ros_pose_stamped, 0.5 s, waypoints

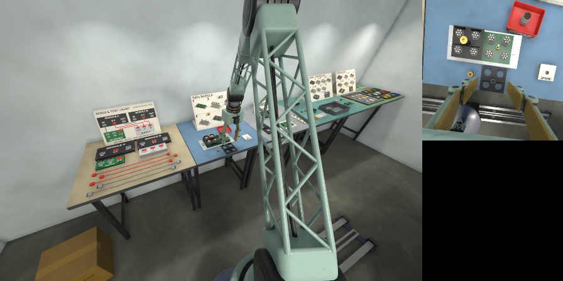R 771 -298 937, 2 0 -100, 0 -100 0, 92. Camera 58 174 1594, 72 -32 -62, -41 -91 0
pose: {position: {x: 0.7712, y: -0.2975, z: 0.9367}, orientation: {x: 1.000, y: 0.002, z: 0.008, w: 0.000}}
gripper: {position: 0.0918}

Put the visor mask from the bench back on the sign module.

pose: {position: {x: 0.7623, y: -0.2995, z: 0.9026}, orientation: {x: 1.000, y: 0.002, z: 0.000, w: 0.001}}
